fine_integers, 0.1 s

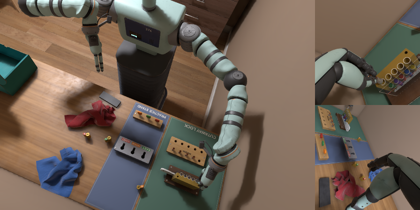R 380 -82 305, 0 0 -100, 83 56 0, 81, tips 13 -10 103, 18 89 104, 3 90 105. L 641 500 160, 0 0 -100, -100 -1 0, 1, tips 13 -33 104, 20 -44 105, 6 -50 106. Base. Camera 821 271 975, -46 -6 -89, -37 92 12
37999,-8174,30456,14710,27751,17,8060,1262,-1034,10330,1783,8898,10428,339,8962,10529,64095,49986,15986,22324,-22081,-59,135,1302,-3297,10420,2017,-4372,10524,551,-5013,10552,0,0,0

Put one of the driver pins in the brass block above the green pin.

37987,-8170,30460,14707,27747,17,8060,1258,-1031,10331,1785,8896,10429,337,8961,10529,64133,49946,15554,22326,-22084,-59,0,1310,-4380,10026,1915,-4029,10400,496,-4169,10159,10,-6,4
